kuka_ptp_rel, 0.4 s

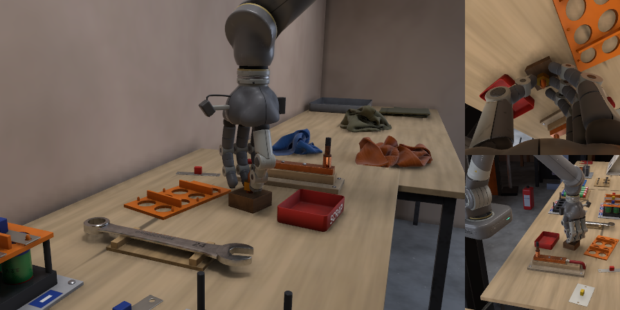R joints 21 21 32 113 -30 58 40, 536 54 57, 0 0 -100, 80 -60 0, 21, tips 0 -22 176, 30 19 178, 0 22 178, -30 18 178. Torso joints 677. Camera 158 736 286, 51 -83 -23, -85 -53 1

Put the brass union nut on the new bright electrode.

PTP_REL {A1 -0.27, A2 0.56, A3 -0.24, A4 0.07, A5 -0.20, A6 -0.65, A7 0.52}
GRIP(23.5)
SET_thumb({thumb_x 0.0, thumb_y -3.8, thumb_z 1.1})
SET_index({index_x 0.0, index_y 2.7, index_z -0.2})
SET_middle({middle_x 0.0, middle_y 5.1, middle_z 1.2})
SET_ring({ring_x 0.0, ring_y 2.3, ring_z 0.5})
